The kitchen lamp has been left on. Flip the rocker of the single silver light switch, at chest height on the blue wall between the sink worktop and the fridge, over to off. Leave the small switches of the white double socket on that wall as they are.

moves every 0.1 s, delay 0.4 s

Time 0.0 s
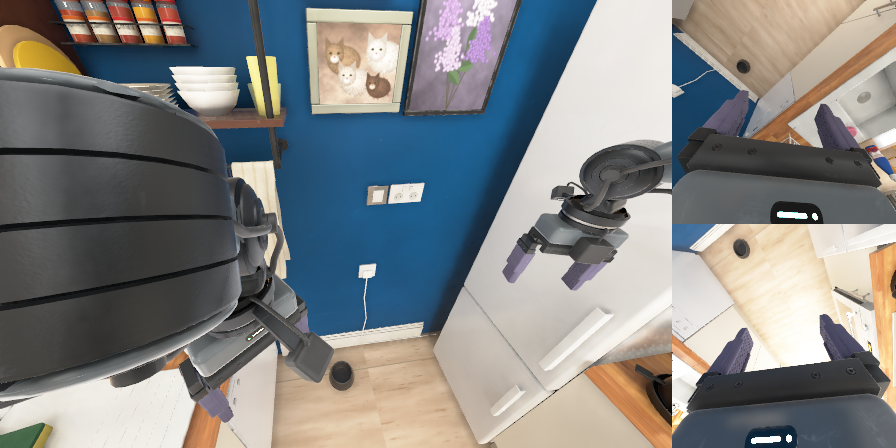C534 R599580324499600502599502485094e558508257 L482577284501600500429501430094e423505233

hold
B504500502
B515501507
B530501514
B544502520
B553503524
B557503526
B557503526
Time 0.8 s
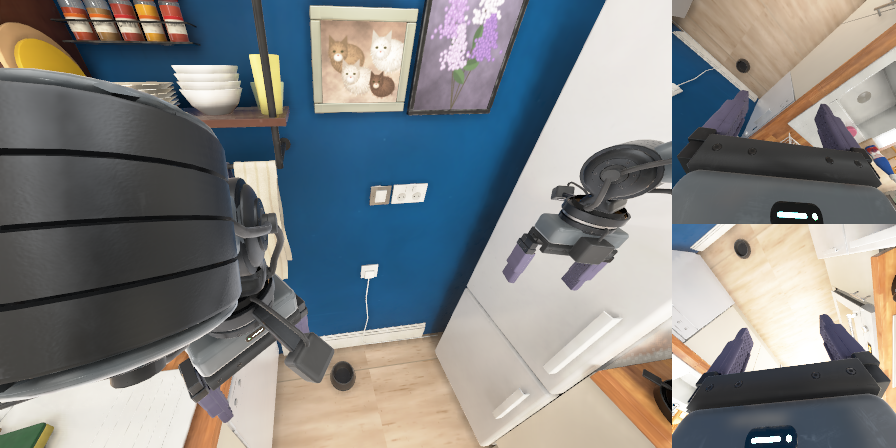C534 R599580323499600502599501485094e558508256 L482577283501600500429501430094e423505232

B552502524
B543502520
B531501515
B517501508
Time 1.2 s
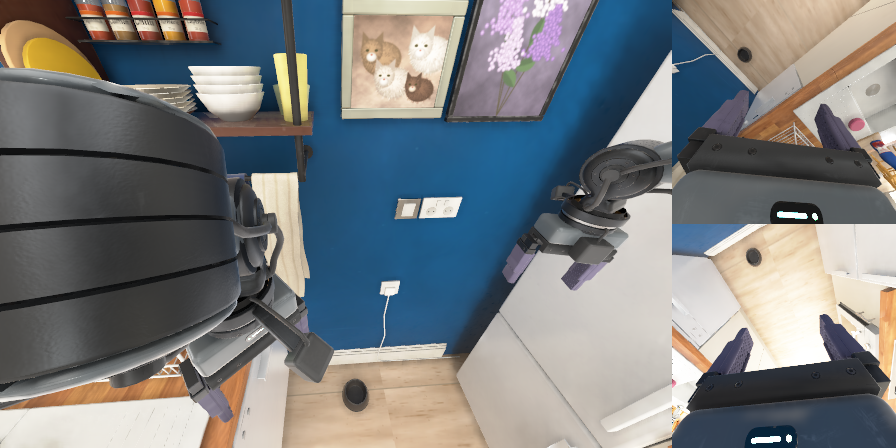C534 R599580324499600502599501485094e559508253 L482577284501600500429501430094e423505230

hold
hold
hold
hold
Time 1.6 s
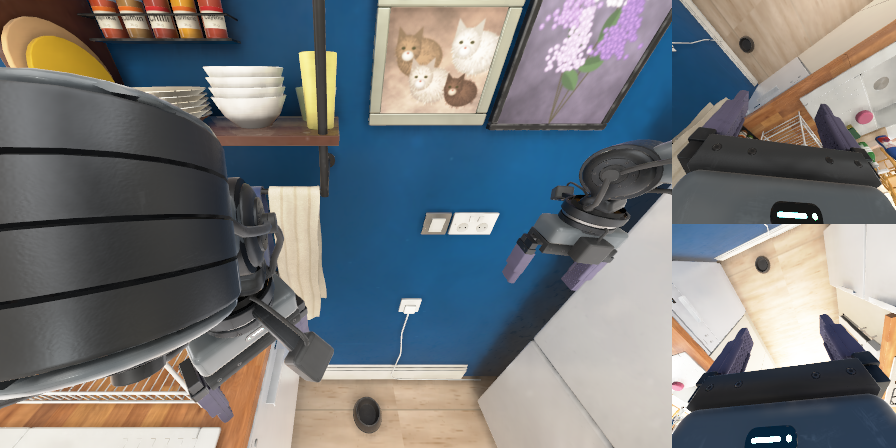C534 R599580324499600502599501485094e558508255 L482577284501600500429501430094e423505232

hold
hold
hold
R498501509505499500460
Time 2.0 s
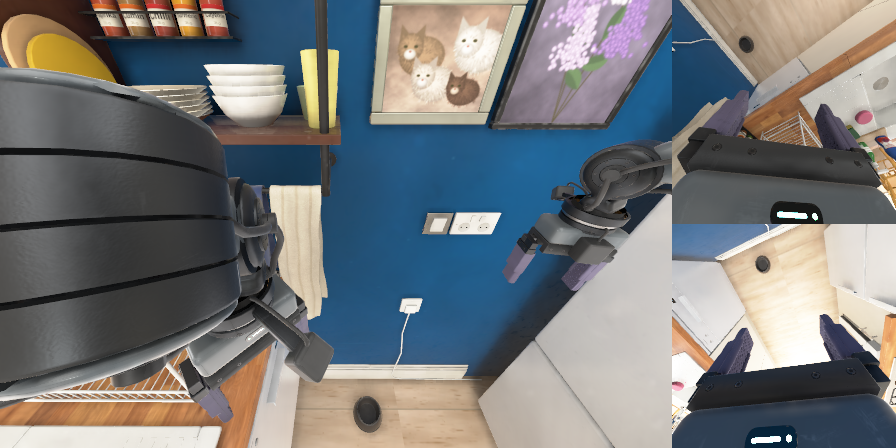C534 R599580324499600502599501485094e558508257 L482577284501600500429501430094e423505233

R497502518510499499460
R495503525514499499460
R494503530517498498500
R494503532518498498500
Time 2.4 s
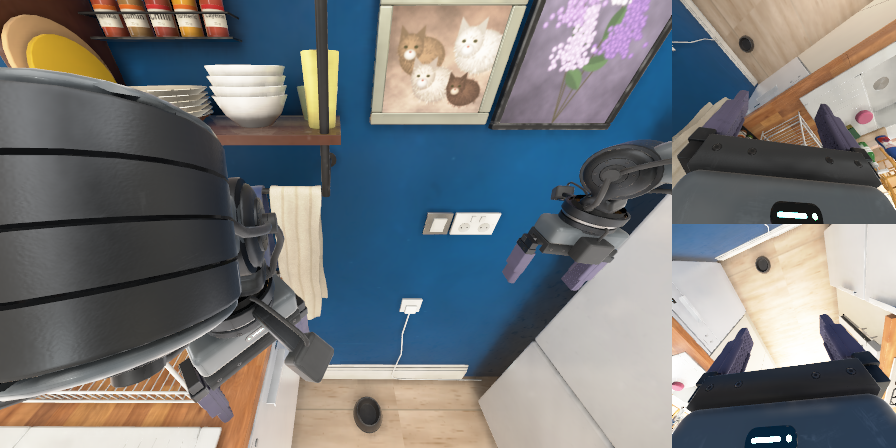C534 R599580324499600503599502485094e558508257 L482577284501600500429501430094e423505233

R493503532518498498460
R493503532518498498460
R494503533519498498460
R494504532519498499460
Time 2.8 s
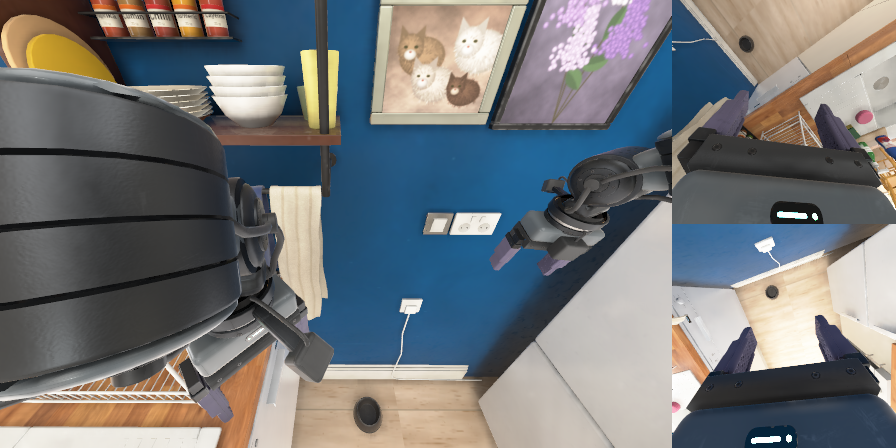C534 R597581336501597525599503488076e551510258 L482577284501600500429501430094e423505233

R493503532519498499500e491506503
R494503532519498498500e492507504
R494504531518498498500
R494505531518498498500
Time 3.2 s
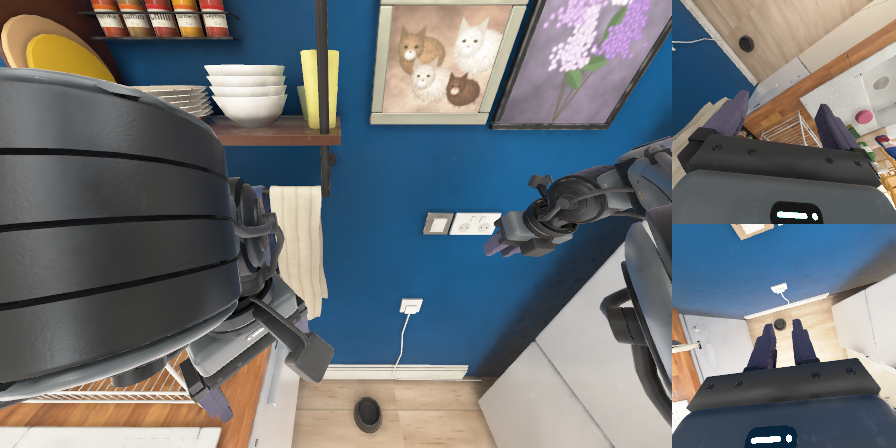C534 R594583350502587550600503491018e544513259 L482577284501600500429501430094e423505233

R495505531519498498500
R496507530519498499500
R496508528518498499500
R498507523515498499500
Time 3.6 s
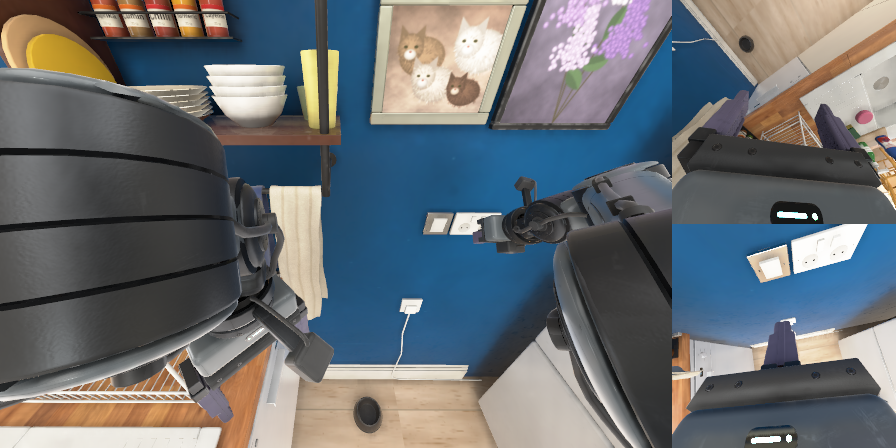C534 R591584364502570572600502495000e541517261 L482577284501600500429501430094e423505233

R498506517512499499500e503509509
R499503509507500499500
R499502503
hold
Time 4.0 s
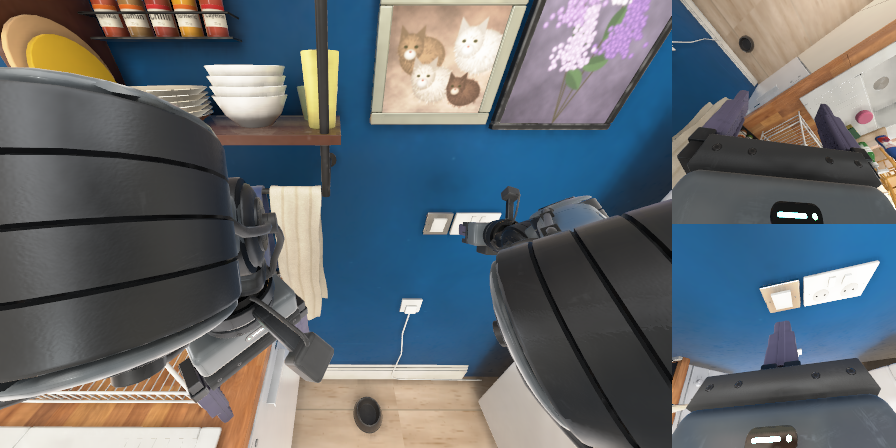C534 R590587377500548588600501499000e539523267 L482577284501600500429501430094e423505233

R500500500
hold
hold
R500508510
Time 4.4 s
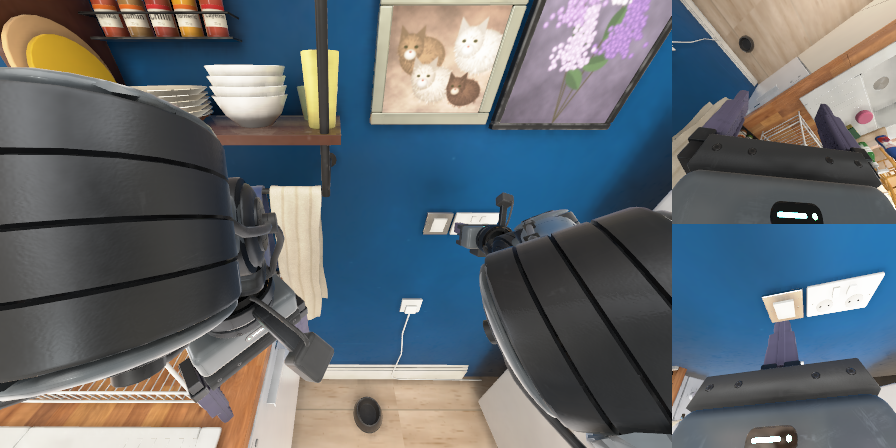C534 R589589380500541591600500500000e540526269 L482577284501600500429501430094e423505233

R500517520
R500522526
R500522529501500500500
R499519529
R500514527
R500509523
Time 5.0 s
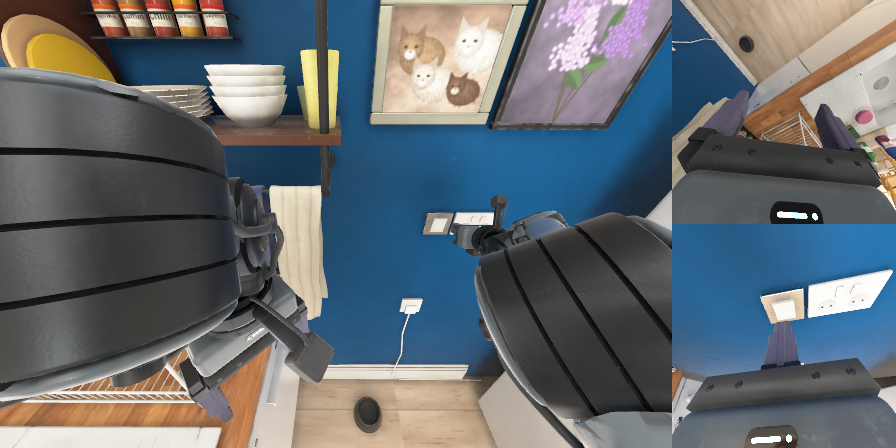C534 R589592385500541591600500500000e542529272 L482577284501600500429501430094e423505233

R500505518
R500502513e503511506
R500501509e499511505
R499500505
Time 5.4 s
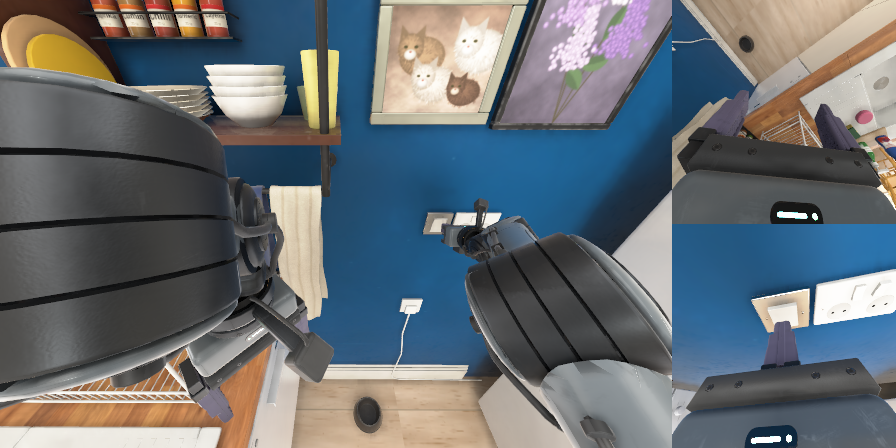C534 R589600397500540591600500500000e547538280 L482577284501600500429501430094e423505233

hold
hold
hold
hold
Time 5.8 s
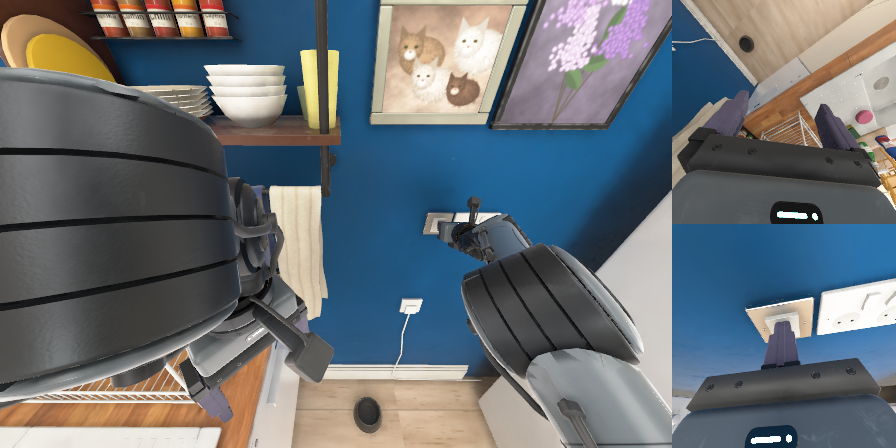C534 R589602403500540591600500500000e548543283 L482577284501600500429501430094e423505233

R500498489
R500495476500501501540
R500489466500501501540
R500482462500500500540
R500474464499500500540
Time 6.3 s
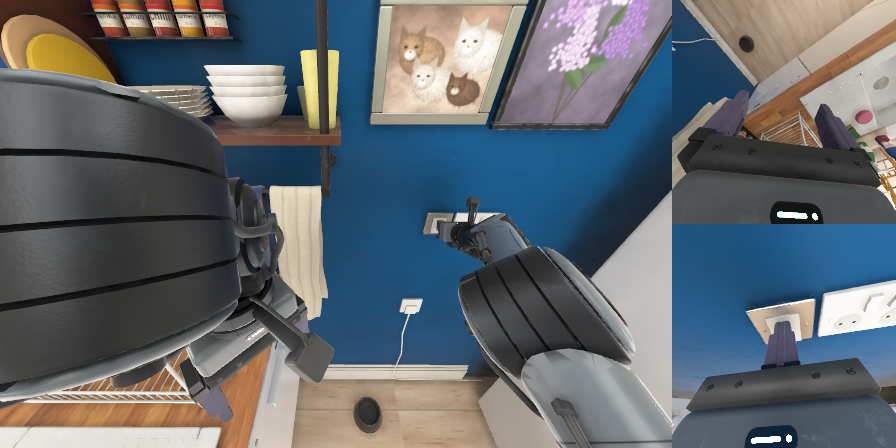C534 R589602404500540591600500500000e548544283 L482577284501600500429501430094e423505233

R500470467499500500540
R500471474500500500540e491478481
R500477482500500500540
R500487491499500500540
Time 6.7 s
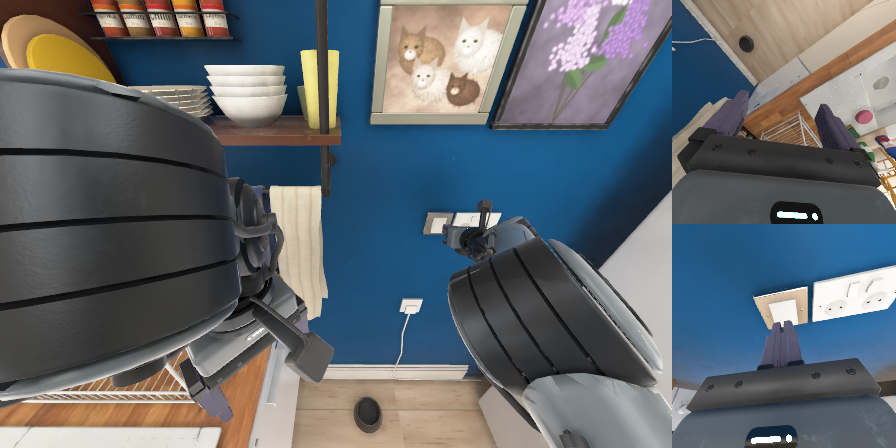C534 R589597390501540592600501499010e541536277 L482577284501600500429501430094e423505233

R500496497
hold
hold
hold
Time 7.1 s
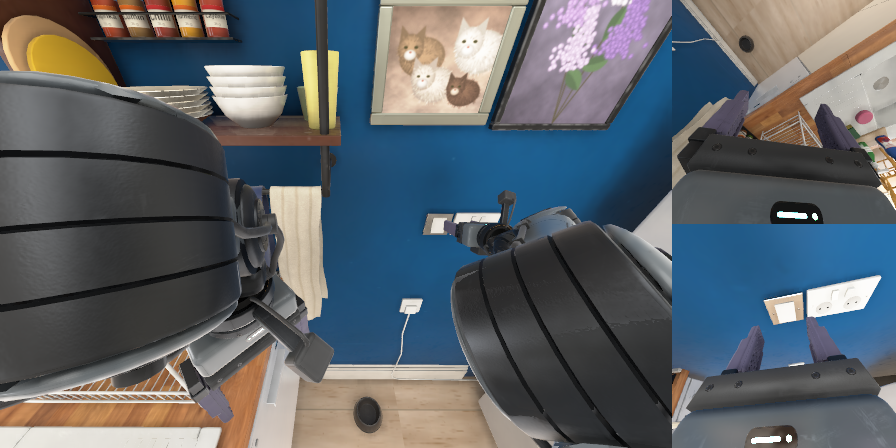C534 R589585379501540592600501498068e536527269 L482577284501600500429501430094e422505233

hold
hold
hold
hold
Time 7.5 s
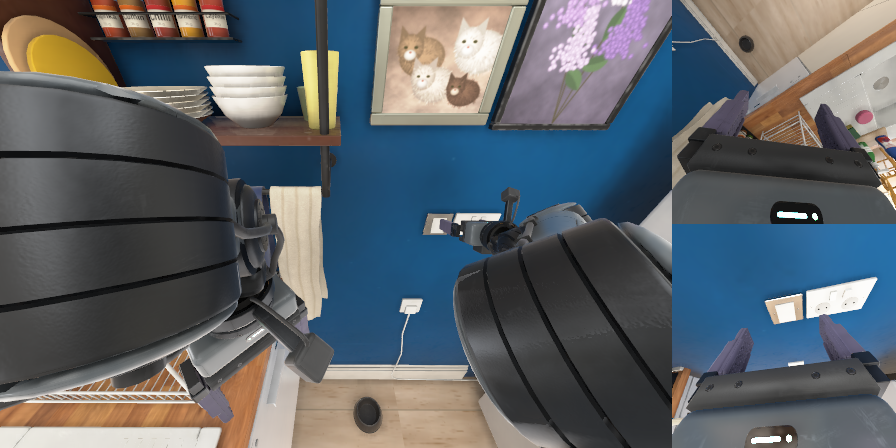C534 R589584378501541591600500498094e536527268 L482577284501600500429501430094e422505233

hold
hold
hold
hold
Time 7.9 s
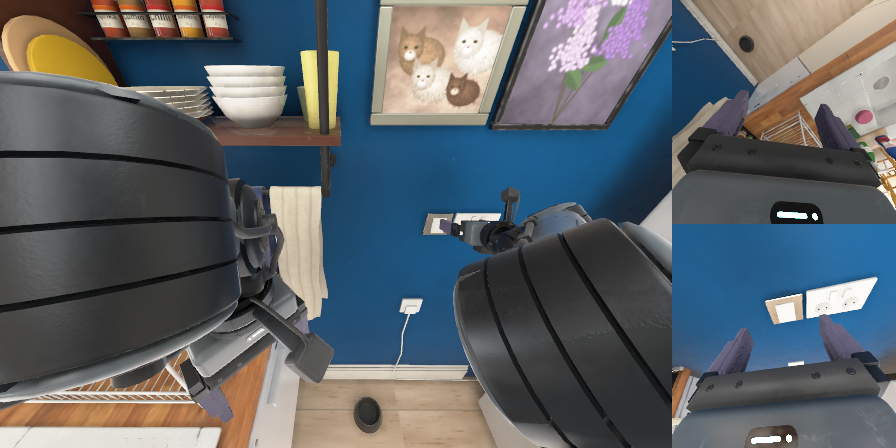C534 R589584378501541591600501499094e536527268 L482577284501600500429501430094e422505233

hold
hold
hold
hold
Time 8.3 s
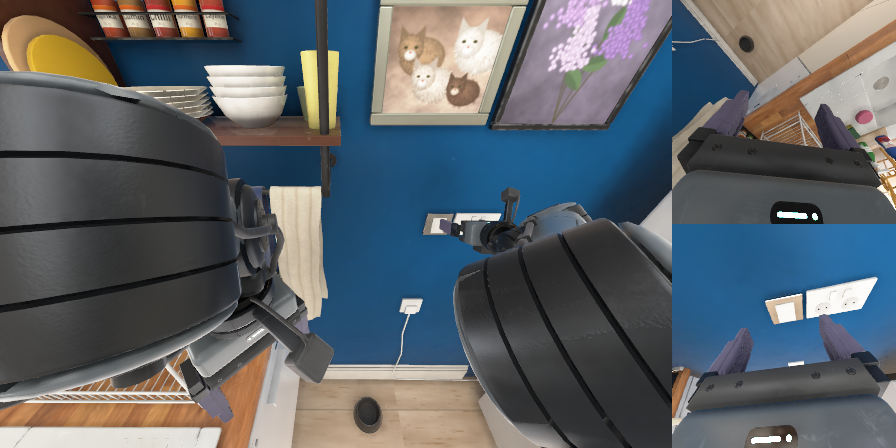C534 R589584378501541591600501499094e536527268 L482577284501600500429501430094e422505233

done
